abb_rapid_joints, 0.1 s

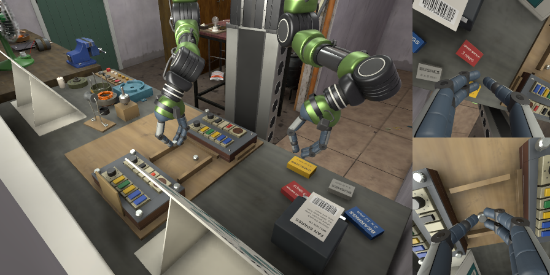R joints -38 8 79 -35 -67 -116, 489 27 92, 0 0 -100, -95 30 0, 9, tips 0 -13 145, 12 13 146, -12 12 147. L joints 48 -5 97 49 -114 63, 370 376 129, 18 -16 -97, 19 -96 20, 5, tips 0 12 146, 12 -10 147, -12 -10 147. Torso joints 841. Base. Camera 941 479 558, -66 -48 -59, -57 82 -3
T_ROB_R: MoveAbsJ [-38.3,8.4,79.2,-35.4,-66.6,-115.8], vmax, fine, tool0;
T_ROB_R: g_MoveTo 8.5;
T_ROB_R: Set_thumb [0.0,-13.4,145.2];
T_ROB_R: Set_index [11.5,12.6,146.5];
T_ROB_R: Set_middle [-11.5,11.9,146.8];
T_ROB_L: MoveAbsJ [47.8,-4.6,97.0,49.0,-113.8,62.9], vmax, fine, tool0;
T_ROB_L: g_MoveTo 4.8;
T_ROB_L: Set_thumb [0.0,11.7,145.7];
T_ROB_L: Set_index [11.5,-10.3,146.5];
T_ROB_L: Set_middle [-11.5,-10.0,147.0];
Set_torso [841.0];
Set_base [0.0,0.0,0.0];

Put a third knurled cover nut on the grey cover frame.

T_ROB_R: MoveAbsJ [-46.9,9.6,78.1,-37.5,-72.0,-108.7], vmax, fine, tool0;
T_ROB_R: g_MoveTo 0.0;
T_ROB_R: Set_thumb [0.0,-8.4,143.6];
T_ROB_R: Set_index [11.5,9.3,145.5];
T_ROB_R: Set_middle [-11.5,8.1,145.6];
T_ROB_L: g_MoveTo 5.2;
T_ROB_L: Set_index [11.5,-10.7,146.6];
T_ROB_L: Set_middle [-11.5,-10.0,146.2];
Set_base [0.1,-0.2,0.0];
